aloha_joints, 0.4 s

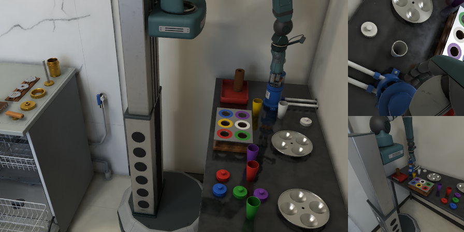R joints -15 58 109 13 121, 492 138 1023, 17 58 -80, -22 -77 -60, 88, tips 16 -5 125, 21 98 125, 4 98 125. Torso joints 964. Camera 242 -1271 1766, -13 80 -58, 99 16 0
[-0.263, 1.013, 1.905, 0.224, 2.114, 0.92, 0.016, -0.005, 0.125, 0.021, 0.098, 0.125, 0.004, 0.098, 0.125, 0.964]

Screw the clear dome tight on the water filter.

[-0.233, 1.049, 1.784, 0.302, 1.182, 0.92, 0.015, -0.005, 0.125, 0.021, 0.098, 0.125, 0.004, 0.099, 0.125, 0.964]
